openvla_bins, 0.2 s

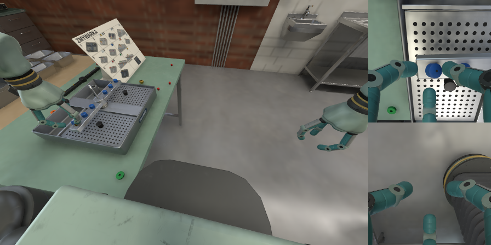R 451 55 429, 0 63 78, -66 58 -47, 48, tips 0 -32 147, 28 16 147, -28 16 147. L -417 -9 447, 0 63 77, -33 -73 60, 35, tips 0 26 147, 22 -12 146, -22 -13 146. Base. Camera 471, 0 -63 -78

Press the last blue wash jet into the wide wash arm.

128 128 128 128 128 128 87 128 128 128 128 128 128 128 128 128 128 126 128 119 113 115 63 128 128 128 128 128 128 128 128 128 128 128 128
